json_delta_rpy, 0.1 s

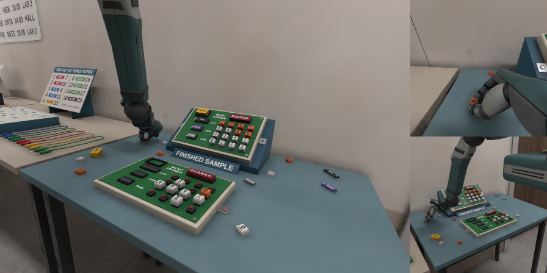R 614 370 14, 12 64 -76, 98 -18 0, 7, tips 15 31 124, 16 61 125, 6 44 73. Base. Camera 63 -249 272, 82 50 -29, 53 -85 5

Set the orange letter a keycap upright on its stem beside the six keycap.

{"arm": {"grip": 0.05}}
